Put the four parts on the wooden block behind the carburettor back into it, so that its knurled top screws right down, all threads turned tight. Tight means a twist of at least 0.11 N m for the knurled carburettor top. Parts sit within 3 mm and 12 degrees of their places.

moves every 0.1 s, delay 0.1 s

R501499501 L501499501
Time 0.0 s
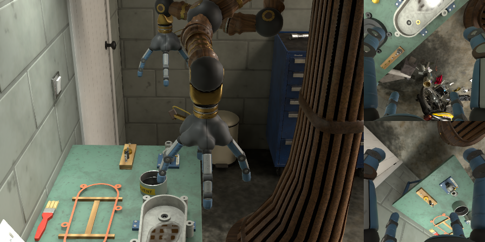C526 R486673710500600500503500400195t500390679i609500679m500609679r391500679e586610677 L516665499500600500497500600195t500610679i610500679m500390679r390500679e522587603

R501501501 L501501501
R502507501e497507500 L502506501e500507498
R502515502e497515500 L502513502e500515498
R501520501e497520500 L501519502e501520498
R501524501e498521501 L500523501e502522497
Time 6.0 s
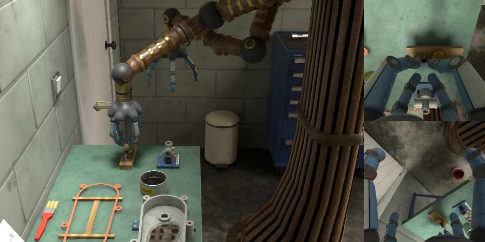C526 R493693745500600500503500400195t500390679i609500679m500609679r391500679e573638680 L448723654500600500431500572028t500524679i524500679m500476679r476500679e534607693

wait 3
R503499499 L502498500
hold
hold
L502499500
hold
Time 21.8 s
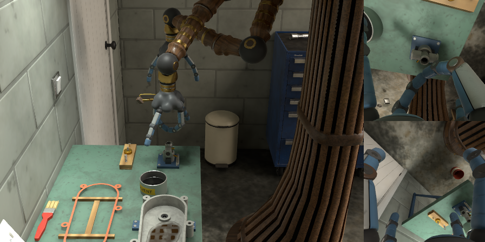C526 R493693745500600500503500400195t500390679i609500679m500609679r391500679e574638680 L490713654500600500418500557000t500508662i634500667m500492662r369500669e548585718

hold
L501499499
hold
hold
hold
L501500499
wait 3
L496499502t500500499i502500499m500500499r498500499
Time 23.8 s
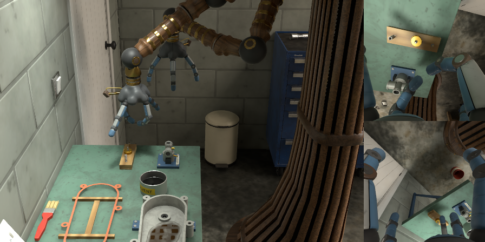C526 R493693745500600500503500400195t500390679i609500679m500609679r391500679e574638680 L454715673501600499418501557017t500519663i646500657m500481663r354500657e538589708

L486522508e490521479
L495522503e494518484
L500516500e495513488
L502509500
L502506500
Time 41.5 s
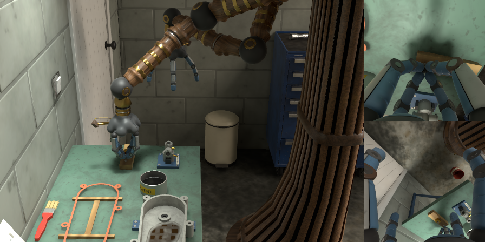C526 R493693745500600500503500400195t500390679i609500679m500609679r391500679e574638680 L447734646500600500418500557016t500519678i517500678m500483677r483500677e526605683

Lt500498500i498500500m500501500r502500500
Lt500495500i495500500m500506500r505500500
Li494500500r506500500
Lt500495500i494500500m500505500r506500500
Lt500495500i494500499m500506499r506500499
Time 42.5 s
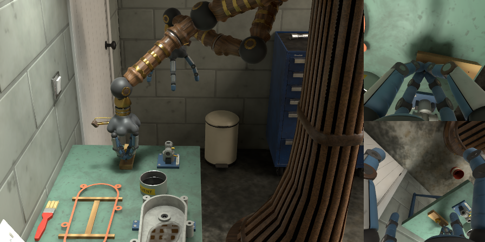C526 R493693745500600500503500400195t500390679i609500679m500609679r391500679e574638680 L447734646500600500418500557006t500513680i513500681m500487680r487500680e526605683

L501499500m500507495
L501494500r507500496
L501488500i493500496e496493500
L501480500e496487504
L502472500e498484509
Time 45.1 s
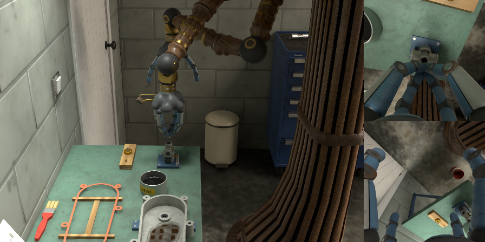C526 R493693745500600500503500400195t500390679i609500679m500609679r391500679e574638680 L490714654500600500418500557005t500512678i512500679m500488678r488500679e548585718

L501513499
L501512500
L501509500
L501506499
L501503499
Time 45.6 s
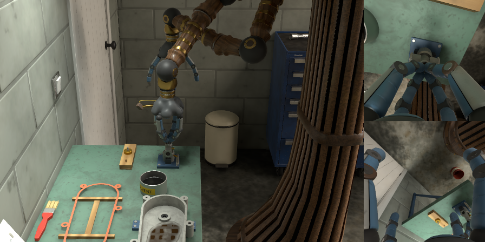C526 R493693745500600500503500400195t500390679i609500679m500609679r391500679e574638680 L490720654500600500418500557005t500512678i512500679m500488678r488500679e548589716

hold
L501500500
hold
hold
L501499499
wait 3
L501500499
hold
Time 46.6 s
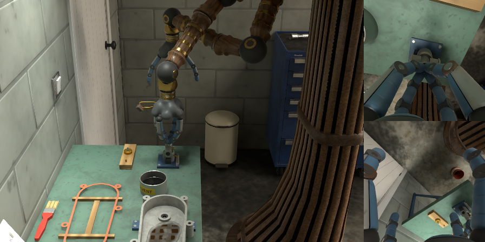C526 R493693745500600500503500400195t500390679i609500679m500609679r391500679e574638680 L489721654500600500418500557005t500512678i512500679m500488678r488500679e548590716

hold
hold
L501498500t500498499i496500498m500503499r504500498
Lt500499500i499500500m500501500r501500500
L501498500t500501500i501500500m500499500r499500500
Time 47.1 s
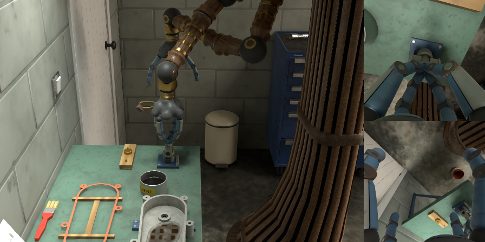C526 R493693745500600500503500400195t500390679i609500679m500609679r391500679e574638680 L489721654500600500418500557005t500512679i512500679m500487679r488500679e548590716

L501497499t500502500i502500500m500499500r498500500
L501492499t500502499i502500499m500498499r498500499
L500488500t500503499i503500499m500497499r497500499
L492486502t500508500i509500500m500491500r491500500
L482487505t500514501i514500501m500486501r486500501e490492495
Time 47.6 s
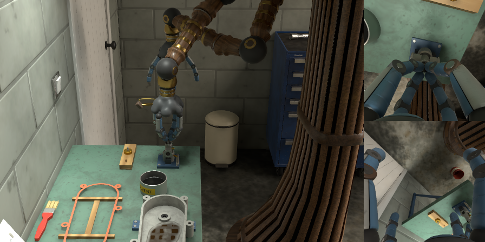C526 R493693745500600500503500400195t500390679i609500679m500609679r391500679e574638680 L489717654500600500418500557011t500516678i515500678m500485678r485500678e548588717

L469493508500499500500t500516501i516500501m500484501r484500501e484495489
L459499509500498500500e480502483
L454502511500497500500e479507479
L451501511500497500500e478509476
L452502512500497501500e478511474
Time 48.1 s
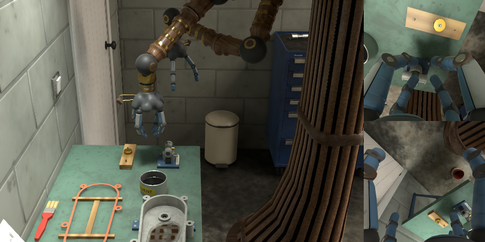C526 R493693745500600500503500400195t500390679i609500679m500609679r391500679e574638680 L467716659501600500416501554045t500533679i532500679m500468679r468500679e540587710

L456504511500497501500e480513473
L466511508e483517473
L478518506e487519475
L490518503
L497513501
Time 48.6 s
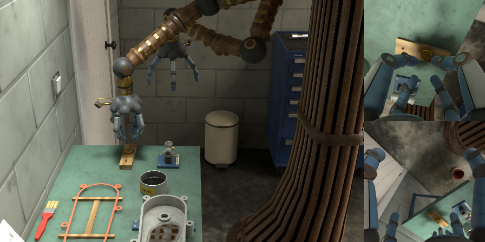C526 R493693745500600500503500400195t500390679i609500679m500609679r391500679e574638680 L448722664502600499414502551045t500533679i532500679m500468679r468500679e530595697

L501509500
L501506500
hold
L502502499
hold
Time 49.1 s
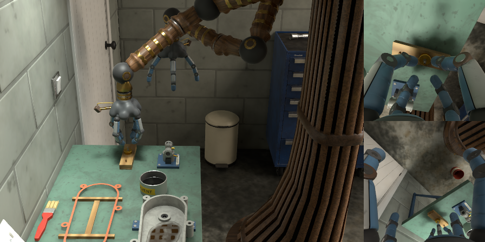C526 R493693745500600500503500400195t500390679i609500679m500609679r391500679e574638680 L447726664500600500414501551045t500533679i532500679m500468679r468500679e530599694

hold
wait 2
L501504500
L501510500
L501517500
L501521500
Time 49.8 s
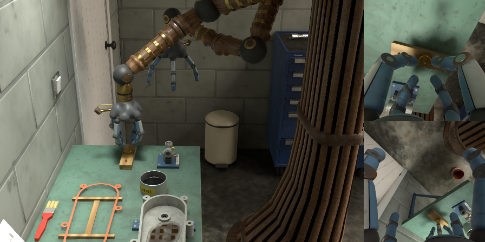C526 R493693745500600500503500400195t500390679i609500679m500609679r391500679e574638680 L447729664500600500414501551045t500533679i532500679m500468679r468500679e530601693

L502519500
L502512500
L502507500
L501504500
L501502500
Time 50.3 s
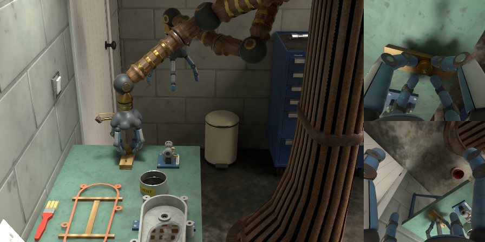C526 R493693745500600500503500400195t500390679i609500679m500609679r391500679e574638680 L447738664501600499414501551045t500533679i532500679m500468679r468500679e530607688

L501501500e496501493
hold
hold
L502499499
hold
hold
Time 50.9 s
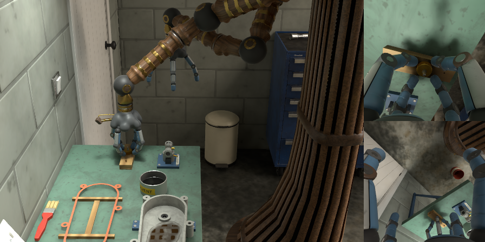C526 R493693745500600500503500400195t500390679i609500679m500609679r391500679e574638680 L447739664500600500414501551045t500533679i532500679m500468679r468500679e530607687

L501499500
Lt500495500i495500500m500505500r505500500
hold
Lt500495500i494500500m500505500r506500500
Lt500495500i494500500m500506500r506500500
Lt500495500i494500500m500506500r506500500
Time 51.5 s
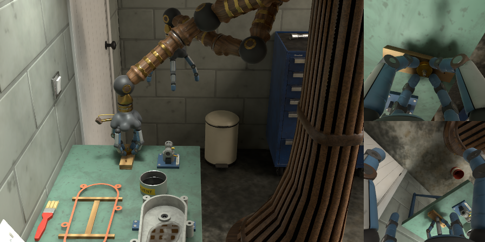C526 R493693745500600500503500400195t500390679i609500679m500609679r391500679e574638680 L447739664500600500414500551035t500528679i527500679m500472679r473500679e530607687

Lt500495500i494500500m500506500r506500500
Lt500498499i497500499m500502499r503500499
Lt500495497i492500496m500507496r508500496
Lt500491495i486500492m500513493r513500492
Lt500489494i483500491m500516492r516500491
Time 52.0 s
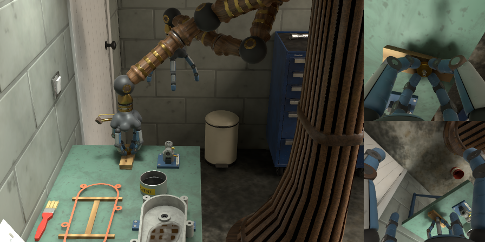C526 R493693745500600500503500400195t500390679i609500679m500609679r391500679e574638680 L447739664500600500414500551029t500525679i525500680m500476679r476500680e530607687

L501496500
L502491500
L502482500
L501472500
L503463499500496500500e499476515
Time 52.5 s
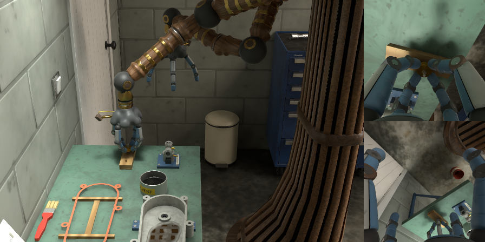C526 R493693745500600500503500400195t500390679i609500679m500609679r391500679e574638680 L447735664500600500414500551028t500524678i524500679m500476679r476500679e530605690

L508457498500491500500e501469520
L518459496500485500500e505470523
L530468494500478499500e511475524
L541480491500474499500e514481523
L547491488499471499500e516486521
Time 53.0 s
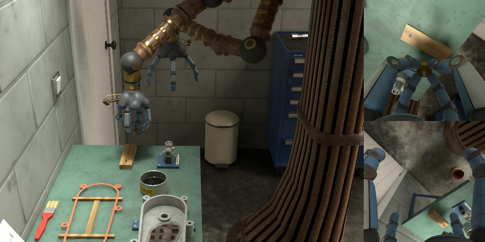C526 R493693745500600500503500400195t500390679i609500679m500609679r391500679e574638680 L457714662499600501403499525028t500524678i524500679m500476679r476500679e534588704

L549497487499470499500e514490517
L549499487500473499500e511491513
L545500489500479499500e510492511
L539501490500487499500
L529503493500493499500
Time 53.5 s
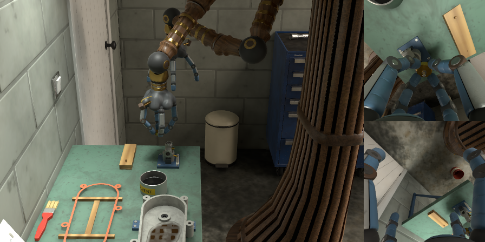C526 R493693745500600500503500400195t500390679i609500679m500609679r391500679e574638680 L483713656499600500402499478028t500524678i524500679m500476679r476500679e542581714

L519506495
L510508497
L504507499499500499500m499515492r515502492
L502504500
L502502500
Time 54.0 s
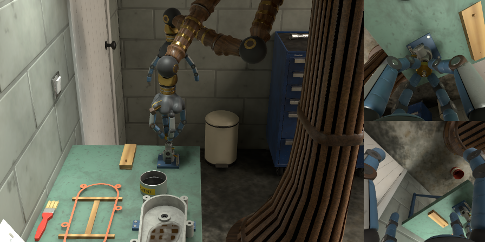C526 R493693745500600500503500400195t500390679i609500679m500609679r391500679e574638680 L490717654500600499404500474028t500524678i524500679m500476679r476500679e545582716

hold
hold
L501499499
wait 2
L501504499
L500509499
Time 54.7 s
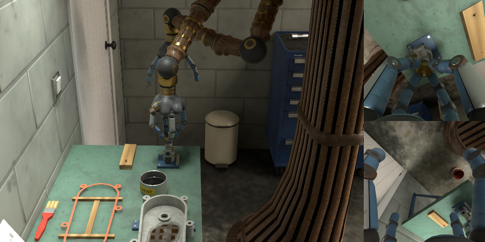C526 R493693745500600500503500400195t500390679i609500679m500609679r391500679e574638680 L490717654500600499403500474028t500524679i524500679m500477679r476500679e545583716

L500511499m500514493r514500493
L501509500
L501507500
L501505499
L501503499
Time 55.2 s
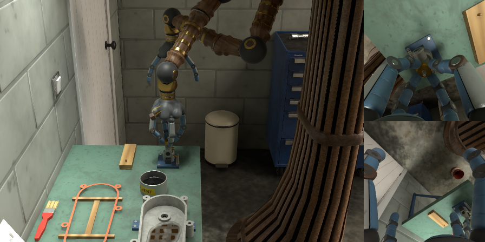C526 R493693745500600500503500400195t500390679i609500679m500609679r391500679e574638680 L489722654500600499403500474028t500524678i524500679m500476679r476500679e545587715

L501501499501502500500
L501500499501511500500
L501499499500521501500
L501499500500531501500e504507501
L501499500500538500500e498501498
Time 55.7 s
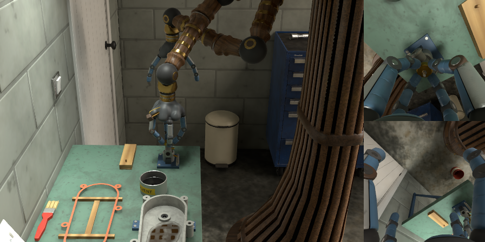C526 R493693745500600500503500400195t500390679i609500679m500609679r391500679e574638680 L490723654500600500400500491028t500524678i524500679m500476679r476500679e546590715

L501499500500539500500e499503498
L501499500500539500500e501504499
L501499500500540500500e498501498
L501499500500540500500e498501498
L501499500500539500500e500503499
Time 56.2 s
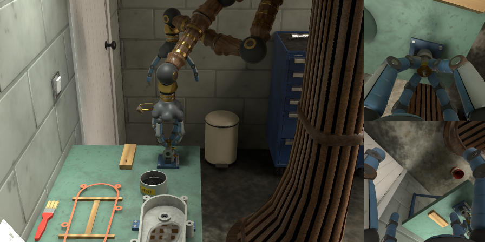C526 R493693745500600500503500400195t500390679i609500679m500609679r391500679e574638680 L489723654500600500421500561028t500524678i524500679m500476679r476500679e547590715

L501499500500539500500e500503499
L501499501501539500500e497500498
L501499501501539500500e496500497
L502499500500539500500e496499497
L502499501500539500500e497498498
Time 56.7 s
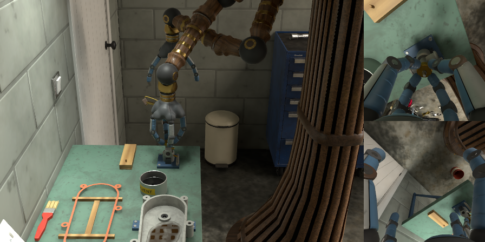C526 R493693745500600500503500400195t500390679i609500679m500609679r391500679e574638680 L489723654500600500486500599028t500524678i524500679m500476679r476500679e547591715

L502499501500540500500e497500498
L502499500500540500500e498502498
L502499500500539500500e499502498
L502499500500539500500e497501497
L502499500500539500500e496500497
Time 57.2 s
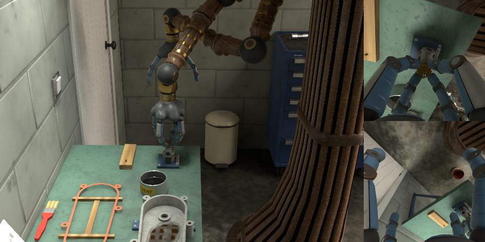C526 R493692745500600500503500400195t500390679i609500679m500609679r391500679e574638680 L489723654500600500559500581028t500524678i524500679m500476679r476500679e547590715

L502499500500539499500e498502498
L502499500500540499500e500505498
L503499500500540500500e499503498
L503499500500540500500t500491496i484501491r515502492e497500498
L502499500500541500500e495499497
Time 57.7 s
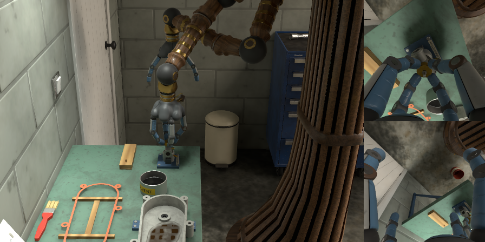C526 R493693745500600500503500400195t500390679i609500679m500609679r391500679e574638680 L490723654500600500599500517028t500524678i524500679m500476679r476500679e547591715

L502499500500541500500e496499497
L503499499500541500500e497500497
L502499499500541499500e497501497
L502499499500541499500e499504498
L502499499500541500500e500503499
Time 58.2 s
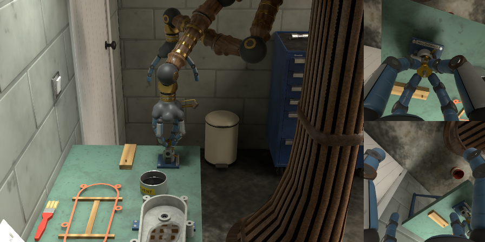C526 R493693745500600500503500400195t500390679i609500679m500609679r391500679e574638680 L490723654500600500581500441028t500524679i523500678m499476679r476501679e547590715

L502499499500540500500e498501498
L502499499500539500500i485501492m502515492r516500492e497499498
L502499499500534500500e497499498
L502499499500527500500e497499498
L502499499500516500500
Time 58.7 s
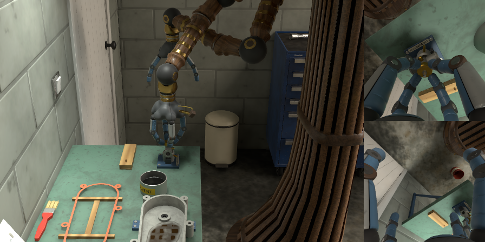C526 R493693745500600500503500400195t500390679i609500679m500609679r391500679e574638680 L490724654500600500519500402028t500524679i523500678m499476678r476500679e547590715

hold
hold
L502499499500498500500t500493496i488500494m501512494r513500494
Lt500497499i495500498m500505498r505500498
L502499499500497500500t500501500i501500500m500499500r499500500
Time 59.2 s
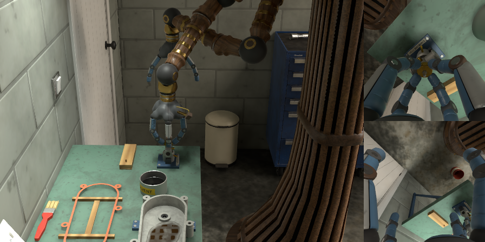C526 R493693745500600500503500400195t500390679i609500679m500609679r391500679e574638680 L490724654500600500505500400028t500524679i523500678m500476678r476500679e547590715

L502499499500495500500t500501500i501500500m500499500r499500500
L501500499500491500500t500502500i502500500m500498500r498500500
L501500499500485500500t500502500i502500500m500498500e492493496
L501499500500474500500t500505500i506500500m500495500r495501500e498501498
L500499500500463500500t500505500i506500500m500494500r494501499
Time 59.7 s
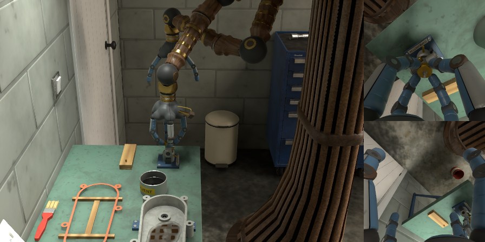C526 R493693745500600500503500400195t500390679i609500679m500609679r391500679e574638680 L490724654500600500520500402033t500527679i526500679m500474679r472500680e545589714

L501500500500456500500t500504500r495500499
L501499499500452500500r498500500
L501499499500450500500t500501500e483482491
L500499499500450500500i501500500
L500499500500451500500e484486489
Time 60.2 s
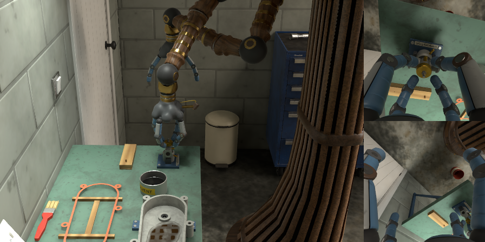C526 R493693745500600500503500400195t500390679i609500679m500609679r391500679e574638680 L490724654500600500587500451044t500532679i531500679m500468679r467500679e541584712

L502500500500452500500e485486489
L501499500500453500500
L501499500500453500500e486486489
L502499500500453500500
L501499499500452500500e487489488
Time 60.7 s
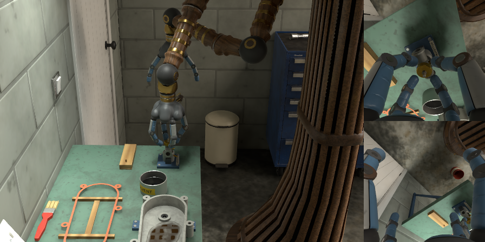C526 R493693745500600500503500400195t500390679i609500679m500609679r391500679e574638680 L490724654500600500591500541044t500532679i532500679m500468679r468500679e533575707

L501500499500452500500
L501499500500453500500e488490488
L502499500500453500500
L501499499500452500500e488492486
L501499500500453500500
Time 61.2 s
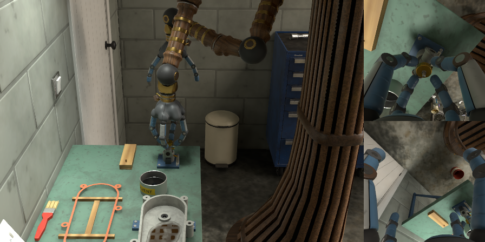C526 R493693745500600500503500400195t500390679i609500679m500609679r391500679e574639680 L490724654500600500522500598044t500532679i532500679m500468679r468500679e528569702

L501500500500454500500e495498494
L502500500500455500500e500502500
L502499500500455501500
L501499500500454501500e498501497
L501500500500454500500e499504498
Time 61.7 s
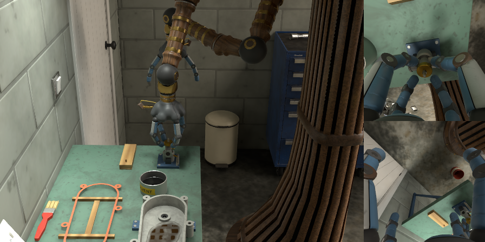C526 R493692745500600500503500400195t500390679i609500679m500609679r391500679e574638680 L490724654500600500437500578044t500532679i532500679m500468679r468500679e525566699

L501499500500455500500e501504501
L502499499500455500500
L501499499500456500500e500502500
L500499500500463500500e507510508
L502500500500472500500e512515513
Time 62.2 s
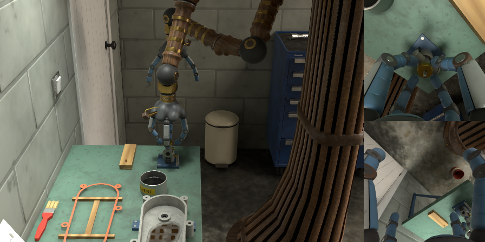C526 R493693745500600500503500400195t500390679i609500679m500609679r391500679e574638680 L490724654500600500400500500044t500532679i532500679m500468679r468500679e525566699

L502499500500485500500
L501500500500496500500
L500500500
hold
Lt500497500i498500500m500503500r503500500
